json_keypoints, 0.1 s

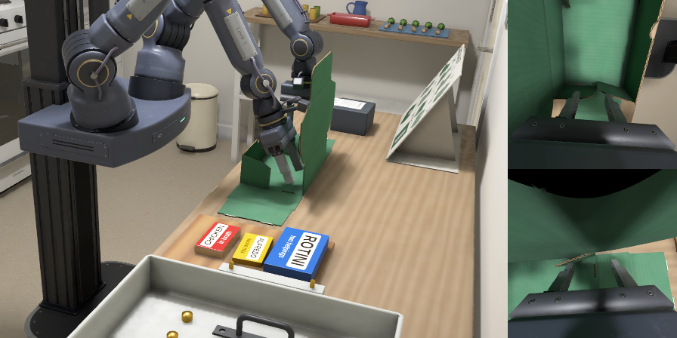R 534 -103 57, 45 -1 -89, -1 -100 0, 70. L 492 125 84, 1 0 -100, -100 4 -1, 47. Base. Camera 824 -1417 644, -26 88 -40, 95 31 6
{"right": {"points": [480.4, -101.7, 163.7, 535.0, -57.4, 56.5, 533.7, -147.6, 56.6]}, "left": {"points": [490.6, 125.9, 204.5, 458.7, 126.6, 84.0, 525.6, 124.0, 84.9]}, "base": [0.0, 0.0, 0.000]}

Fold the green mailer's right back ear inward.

{"right": {"points": [473.2, -111.6, 212.3, 523.5, -82.4, 103.3, 522.9, -140.5, 103.0]}, "left": {"points": [490.5, 127.2, 196.8, 456.7, 128.4, 76.8, 524.5, 125.7, 76.9]}, "base": [0.0, 0.1, 0.000]}
